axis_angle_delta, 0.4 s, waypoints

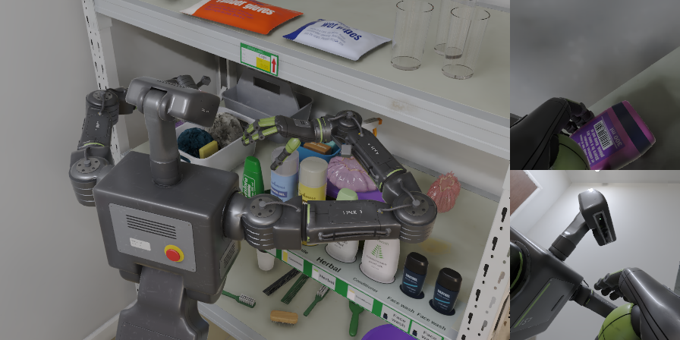R 230 -146 308, -37 67 -64, -32 55 77, 93, tips 15 -7 125, 21 101 126, 4 101 126, -12 100 122, -27 101 104. L 644 297 47, 5 -14 -99, -37 -92 12, 63, tips 16 -9 124, 21 -87 125, 4 -87 125, -12 -85 122, -27 -83 109. Base. Camera -838 -528 1065, 76 29 -58, 35 -94 -1

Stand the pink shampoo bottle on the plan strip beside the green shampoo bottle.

right position: 0.0 -0.1 0.0; gripper: 9.2; thumb: 0.0 0.1 0.0; middle: 0.0 0.0 0.0; ring: 0.0 0.0 0.0; little: 0.0 0.0 0.0
left position: -0.1 2.1 3.2; rotation: 0.24 -0.06 -0.97 18.0; gripper: 4.8; thumb: 0.0 -4.6 -1.3; index: 0.0 2.8 -0.4; middle: 0.1 1.6 -0.2; ring: 0.1 0.7 0.0; little: 0.0 0.1 0.0
base: -0.1 0.0 0.0
